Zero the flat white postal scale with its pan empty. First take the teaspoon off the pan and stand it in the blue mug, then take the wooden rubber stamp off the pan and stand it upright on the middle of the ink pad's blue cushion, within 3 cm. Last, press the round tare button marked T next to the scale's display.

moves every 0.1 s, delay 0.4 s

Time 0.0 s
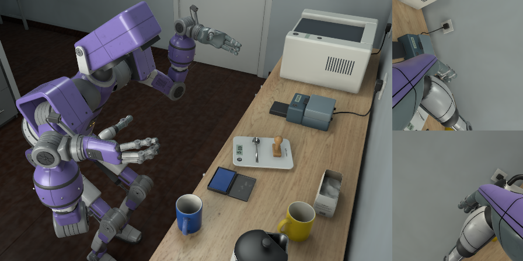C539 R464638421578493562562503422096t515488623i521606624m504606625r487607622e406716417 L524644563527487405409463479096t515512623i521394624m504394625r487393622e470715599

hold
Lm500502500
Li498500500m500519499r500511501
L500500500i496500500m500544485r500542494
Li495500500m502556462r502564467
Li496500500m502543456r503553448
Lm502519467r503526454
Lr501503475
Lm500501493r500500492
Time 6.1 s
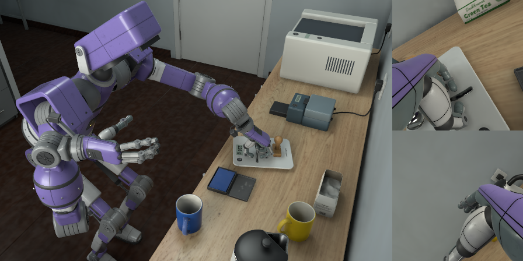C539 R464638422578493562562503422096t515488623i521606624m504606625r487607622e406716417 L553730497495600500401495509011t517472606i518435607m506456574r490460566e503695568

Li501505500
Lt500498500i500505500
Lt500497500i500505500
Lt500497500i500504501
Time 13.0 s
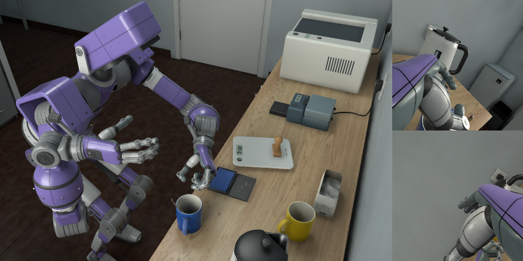C539 R464638421578493562562503422096t515488623i521606624m504606625r487607622e406716417 L491692426439545435433514573017t517476606i517431608m506456574r490460566e496706543

Lt502515515i501481516m499493527
Lt501527517i503470515m499467546
Lt500530510i506472507m501443542
Lt498521503i504487501m502444524
Lt497510499i504494499m500468505
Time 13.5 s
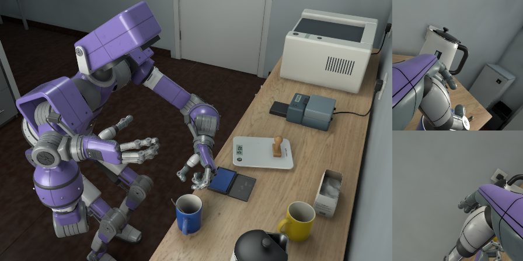C539 R464638422578493562562503422096t515488623i521606624m504606625r487607622e406716417 L491692426439545435433514573025t518480613i516423617m505457584r490460566e496706543

Lt498505499m500486499
hold
L502500502t499493501i500507501m500504500
L508501508501498498500t500486501i500512501m500512500
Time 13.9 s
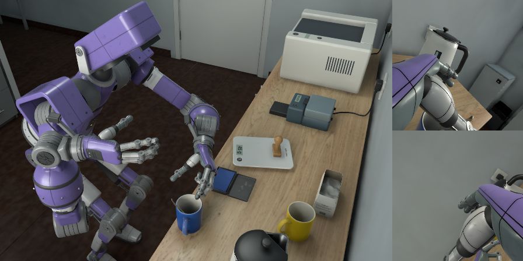C539 R464638422578493562562503422096t515488623i521606624m504606625r487607622e406716417 L491692426439545435433514573096t516510624i522396625m507398626r490460566e496706543

L515502517502496496500i500512501m500513500
L523503526502494495500t500488500i500511500m500512500
L529503532503492494500t500488500i500512500m500512500
L532503535504492493500t500486500i500511500m500512500e506494534
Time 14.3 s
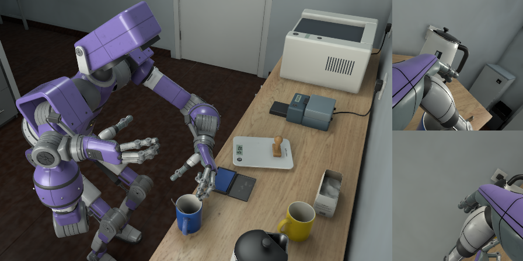C539 R464638421578493562562503422096t515488623i521606624m504606625r487607622e406716417 L492692427440546434432514572089t515505624i523401626m506400625r490460566e496706545

L533504536504491493500t500494500i500511500m500511500e505492536
L535504538504491493500t500496500i500505500m500505500
L533505537504491493500t500497500i500504500m500504500
L534505538504491492500t500496500i500501500m500501500
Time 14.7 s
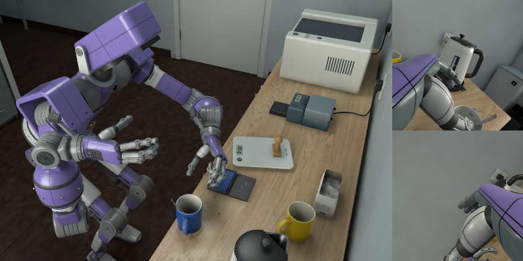C539 R464638421578493562562503422096t515488623i521606624m504606625r487607622e406716417 L504694440451553431426517565059t515490624i524416626m506415625r490460566e498705557

L533504537504492492500t500501500
L534504537504491493500t499500500i500501500m500501500
L534505537504491493500t500499500
L534505537504491493500t500499500
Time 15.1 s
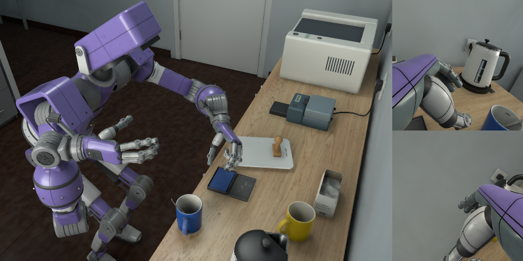C539 R464638421578493562562503422096t515488623i521606624m504606625r487607622e406716417 L519696457468562428420522556047t515484624i523422626m506422625r490460566e498702572

L535505537504491493500t500499500e495489528
L534504537504491492500e494488526
L534505537504491492500e493490524
L534505537504491493500e493492521
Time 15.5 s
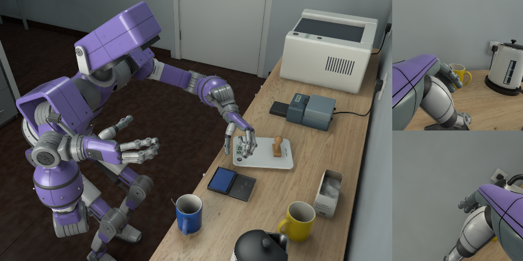C539 R464638421578493562562503422096t515488623i521606624m504606625r487607622e406716417 L534698473484569429416528546046t515484624i523423626m506423625r490460566e496698584

L534505536504491493500e493492518
L534505537504490493500e493492517
L533505535503491493500
L530504532503492493500
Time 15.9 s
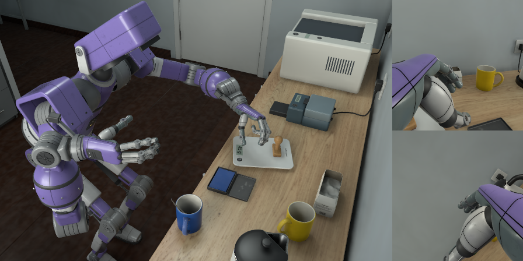C539 R464638422578493562562503422096t515488623i521606624m504606625r487607622e406716416 L549700489501574432414535537046t515484624i523423626m506423625r490460566e493694595

L525504527503493494500
L518504520502495496500
L513502513501496497500
L506501505501498499500
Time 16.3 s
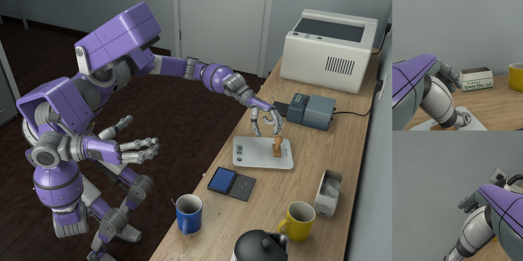C539 R464638422578493562562503422096t515488623i521606624m504606625r487607622e406716416 L564702504517576437414543528046t515484624i523423626m506423625r490460566e491691601

L501500501
hold
hold
L502508495
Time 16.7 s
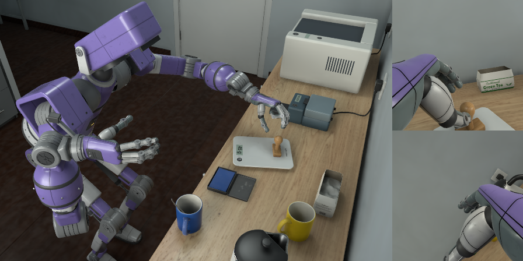C539 R464638422578493562562503422096t515488623i521606624m504606625r487607622e406716416 L570703510524576440414546524046t515484624i523423626m506423625r490460566e490691602

L504516490t500495500i500503500m500502500
L505520487t500498500
L504519488t500497500
L503516490t501493499i500504499m500504499r500499498
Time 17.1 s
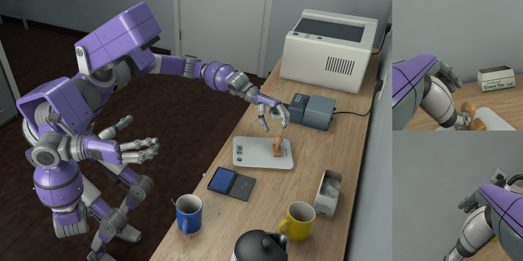C539 R464638422578493562562503422096t515488623i521606624m504606625r487607622e406716416 L570704510524577440414545524046t515484624i523423626m506423625r490460566e490691601

L503512492t500496500i500505500m500504500r500500501
L502506494t500491500i500510500m500509500r500500501
Lt499500500i500499500m500500501
Lt500494499i500502499m500502499r500500499
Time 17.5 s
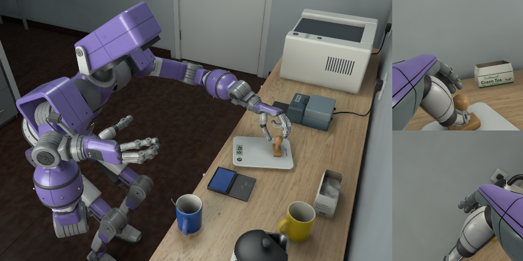C539 R464638422578493562562503422096t515488623i521606624m504606625r487607622e406716416 L572712505524577440414545524039t515480624i523426625m506425625r490460565e491697596

Lt500498500i500504500m500503500r500499500
Lt500497500i500504500r500499500
Lt500498501i500503501m500501501r500500501
L500499500t500499500
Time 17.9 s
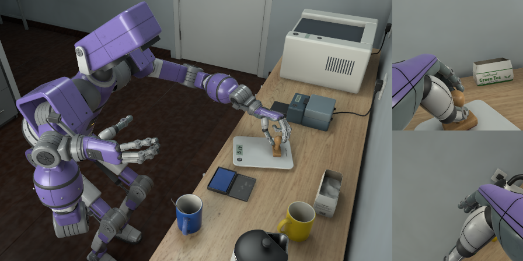C539 R464638421578493562562503422096t515488623i521606624m504606625r487607622e406716416 L572714503524577440414545524029t515474624i523430625m506430625r490460566e491698594

L499491500t500494498i500502499m500503498r500500498
L496483498500501500500t501489497i499505498m500506498r500500497
L486482491500503500500t500492498i500503499m500504498
L474486484500505500500m500505499r500500497
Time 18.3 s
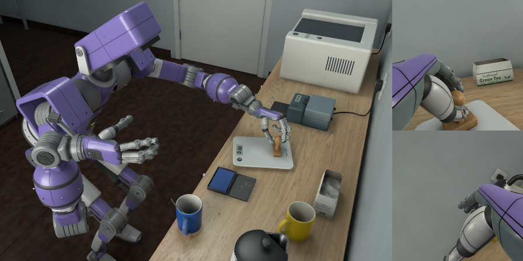C539 R464638421578493562562503422096t515488623i521606624m504606625r487607622e406716416 L572713503524577440414545524024t515472625i524435626m506431626r490460566e491698594

L464491478500507500500r500500497
L458495474500508500500t500492498i499503499m500506498e498504499
L456498472500508500500t500491498m500507498r500500497e498506497
L456498472500508500500t501489497i499504499
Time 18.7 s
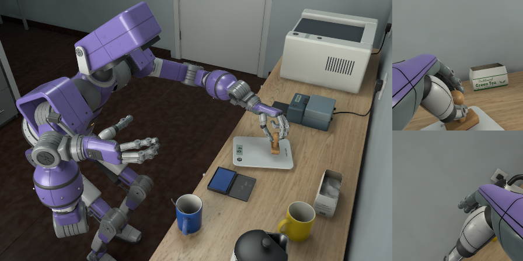C539 R464638421578493562562503422096t515488623i521606624m504606625r487607622e406716416 L566707500522577439415545527021t515471624i524437625m506432625r490460563e492696595

L456498472500509500500m500507498r500499497
L456498473500509500500t501488497r500499497
L456498472500509500500m500508497
L457498473500508500500
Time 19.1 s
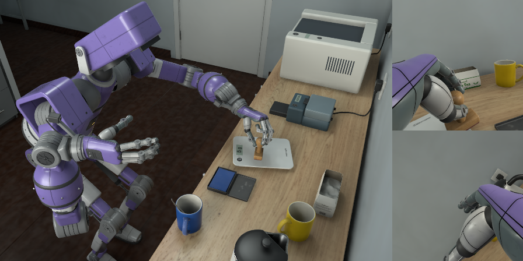C539 R464638422578493562562503422096t515488623i521606624m504606625r487607622e406716416 L548705488515577437419546537021t515471624i523437625m506432625r490459560e491699594

L461501475500507501500t500489497r500499499
L468505479500507501500
L479510487e497507493
L491513495500502500500e495505500
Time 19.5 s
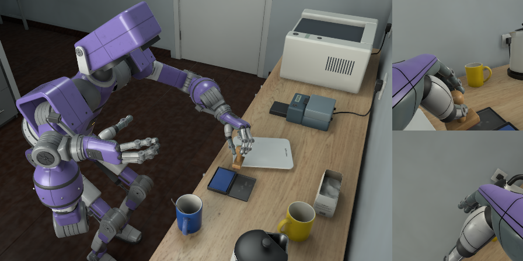C539 R464638421578493562562503422096t515488623i521606624m504606625r487607622e406716416 L529705476507577436424546547020t516470624i523438625m506432625r490458557e490705588

L497511499e496504501
Le499502501
L500500500
hold
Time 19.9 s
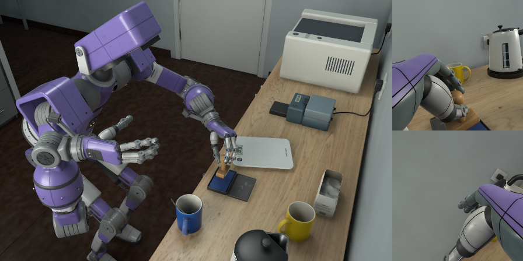C539 R464638421578493562562503422096t515488623i521606624m504606625r487607622e406716417 L519708470503577436427545551020t516470624i523438625m506432625r490457556e489708584

L500500500
L501505500
L501511501
L501511501
L501509501t500491497i500503499m500506498
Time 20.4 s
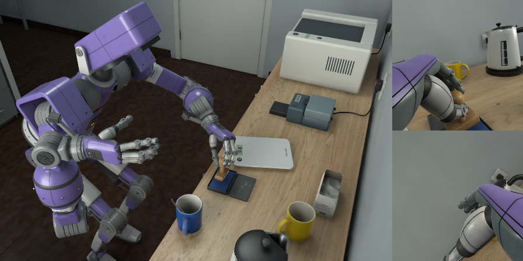C539 R464638422578493562562503422096t515488623i521606624m504606625r487607622e406716416 L519709470502577436427545552020t516470624i523438625m506432625r490457556e489709584

L501506500t500497499i500501499m500502499
L500504500t500501500i500499500m500499500
Lt500501500i500498500
Lt500502500i500498500m500498500
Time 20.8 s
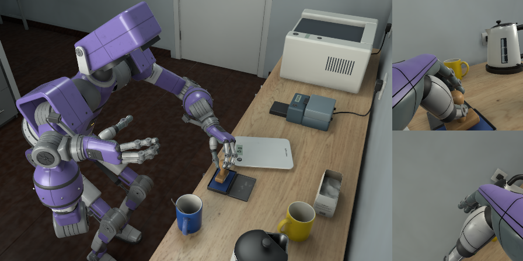C539 R464638422578493562562503422096t515488623i521606624m504606625r487607622e406716416 L519713470502577436427545552020t516470624i523438625m506432625r490457556e487710585

Lt500502500i500498500m500498500
Lt500506500i500494500m500495500r500500501
Lt500510500i500489500m500491500r500501505
Li500489500m500493500r500503506
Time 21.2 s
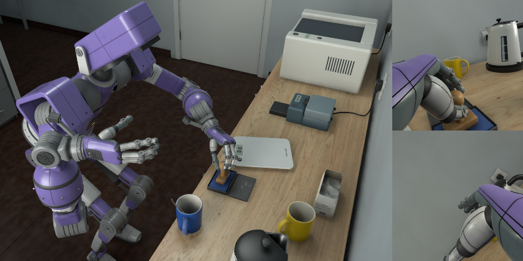C539 R464638421578493562562503422096t515488623i521606624m504606625r487607622e406716416 L519714470502577436427545552023t516472624i523436625m506431625r490457556e487711585

Lt500506500m500497500r500502507
L500499500r500501505
L500494504r500500504
L500487509
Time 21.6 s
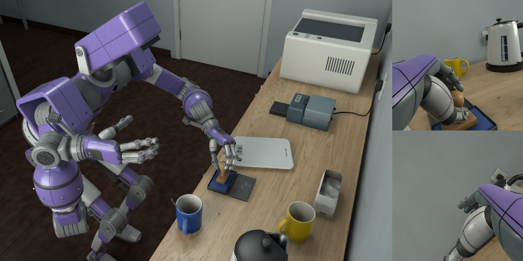C539 R464638421578493562562503422096t515488623i521606624m504606625r487607622e406716416 L519714470502577436427545552038t515479624i523428625m506424625r490458559e487711585

L500481514
L501479517
L509489521501499498500
L517505525501498497500e496484525
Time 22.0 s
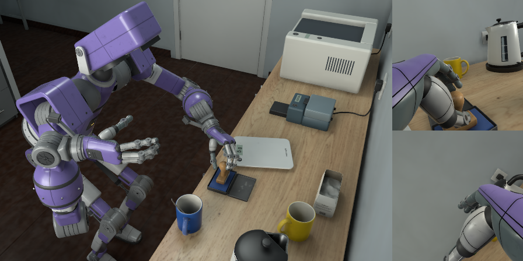C539 R464638421578493562562503422096t515488623i521606624m504606625r487607622e406716416 L519713471502577436427545552045t515483624i523423625m506423625r490460565e487709586

L524517528502498496500
L527522529502498496500
L525522526502498496500
L521519522502498496500
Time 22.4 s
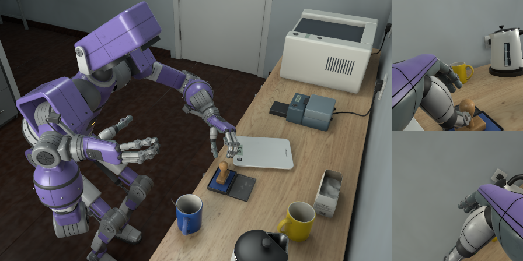C539 R464638421578493562562503422096t515488623i521606624m504606625r487607622e406716416 L522707479504577436428546551045t515483624i523423625m506423625r490460566e487703595

L517515517502499497500
L512510512501499498500
L507505507
hold
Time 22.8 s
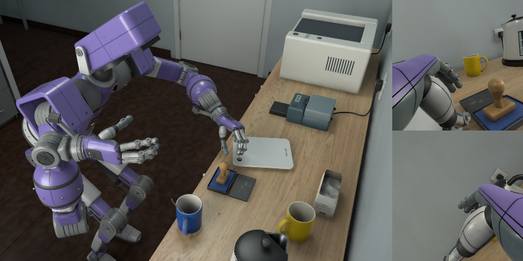C539 R464638421578493562562503422096t515488623i521606624m504606625r487607622e406716416 L532716491511578439429549550045t515483624i523423625m506423625r490460566e484698603

L500501500
hold
Li500500501
Lt509495501i501492501m500497501
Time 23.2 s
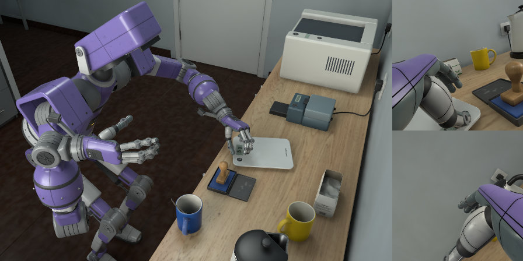C539 R464638422578493562562503422096t515488623i521606624m504606625r487607622e406716416 L537719495513579440430550550045t515483624i523423625m506423625r490460566e483697605

Lt535478496i502475497m500480503r500500513
Lt551456482i502454488m499454498r497483542
Lt544439464i502449478m498438484r494435552
Lt510433454i501463480m498450480r492403524
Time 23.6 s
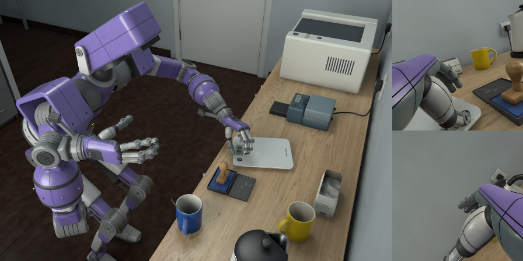C539 R464638422578493562562503422096t515488623i521606624m504606625r487607622e406716416 L537720495513579440429550550046t517483624i524421626m506423625r490460566e483697605

Lt489450463r495410490
Lt487474479i500492492m499489491r499460484
Lt492494496i498503503m500498498r500490492
Lt498511508i492529520m499527513r501517511
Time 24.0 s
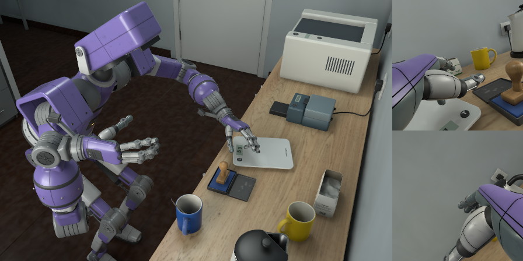C539 R464638421578493562562503422096t515488623i521606624m504606625r487607622e406716416 L537720495513579440429550550044t572423594i526367607m505361615r484404622e483697605

Lt492526514i491564527m500579511r503562513
Lt481540511i493581518m502599474r506593484
Lt468547499i498563504m502573453r506579457
Li501534496m502530457r504538449
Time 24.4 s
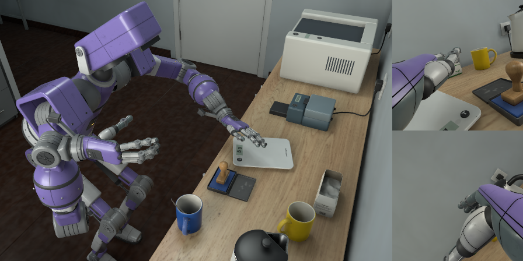C539 R464638421578493562562503422096t515488623i521606624m504606625r487607622e406716416 L537720495513579440429550550022t557400577i524367608m504357612r483364606e483697605

Lt484520495i501512497
Lt494506497i500505499m500501495
Lt498502499r500500497
L500506500t498502499
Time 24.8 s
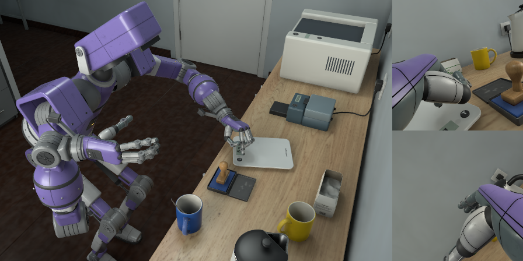C539 R464638422578493562562503422096t515488623i521606624m504606625r487607622e406716416 L537720495513579440429550550000t530448584i517448626m506455580r489460577e483697605

L500512500
L500513500
L500509500t499500499
L500507500
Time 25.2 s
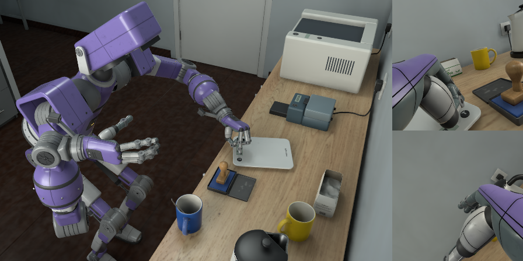C539 R464638421578493562562503422096t515488623i521606624m504606625r487607622e406716416 L537720495513579440429550550000t523455581i517452624m506456575r490460566e483698605

L500506500
L500505500
L500504500
L500503500i500498501
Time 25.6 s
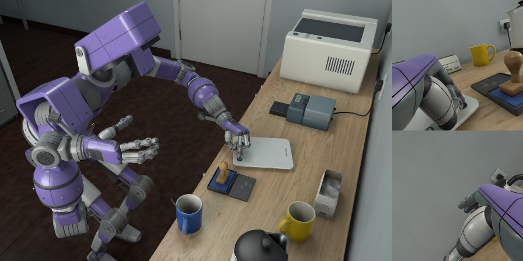C539 R464638421578493562562503422096t515488623i521606624m504606625r487607622e406716416 L537725495513579440429550550000t521456580i517454624m506456575r490460566e481700604

hold
L500496500
L500489500
L500490500
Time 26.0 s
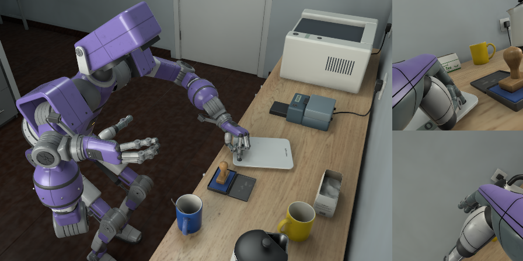C539 R464638422578493562562503422096t515488623i521606624m504606625r487607622e406716416 L537726495513579440430550550000t521456580i517453624m506456575r490460566e481701604

L500495500
L500499500
hold
L500499500
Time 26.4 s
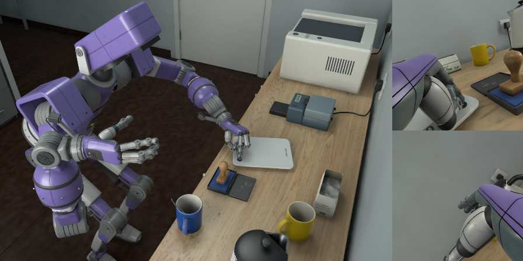C539 R464638421578493562562503422096t515488623i521606624m504606625r487607622e406716416 L537723495513579440429550550000t521456580i517452625m506456575r490460566e482699605

L500492501
L500483502
L499471506
L498463510
L497460512
